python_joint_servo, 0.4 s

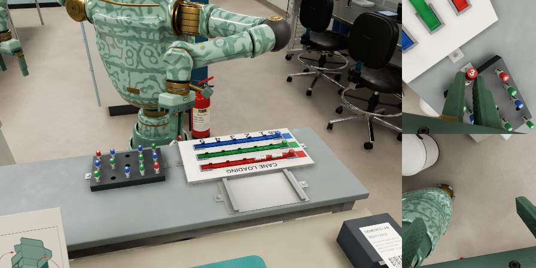R joints 14 124 -26 130 -91 64 -172, 319 -431 966, 0 0 -100, 0 -100 0, 110. L joints 112 76 -108 126 102 -90 -20, 445 344 953, 28 4 -96, 95 -17 27, 11. Torso joints 291. Base. Camera 1077 692 1457, -75 -32 -57, -39 92 0
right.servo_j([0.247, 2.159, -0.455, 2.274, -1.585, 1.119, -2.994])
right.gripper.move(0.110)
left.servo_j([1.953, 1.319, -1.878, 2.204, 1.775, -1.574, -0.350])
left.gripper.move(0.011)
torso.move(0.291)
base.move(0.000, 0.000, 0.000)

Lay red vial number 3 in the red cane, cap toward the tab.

right.servo_j([0.245, 2.159, -0.454, 2.273, -1.586, 1.119, -2.993])
left.servo_j([1.931, 1.588, -1.829, 2.096, 1.940, -1.444, -0.591])
left.gripper.move(0.000)
base.move(0.000, 0.000, -0.001)
